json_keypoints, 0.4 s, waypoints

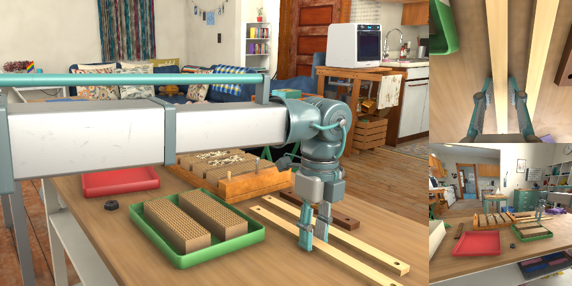R 835 -80 817, 0 0 -100, 100 0 0, 30. Camera 332 -503 1179, 53 80 -27, 83 -55 0
{"arm": {"points": [835.7, -80.0, 937.0, 810.6, -80.1, 817.1, 860.3, -79.9, 817.0]}}

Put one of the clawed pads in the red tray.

{"arm": {"points": [835.9, -80.3, 945.0, 806.3, -79.9, 825.2, 864.6, -80.1, 824.9]}}
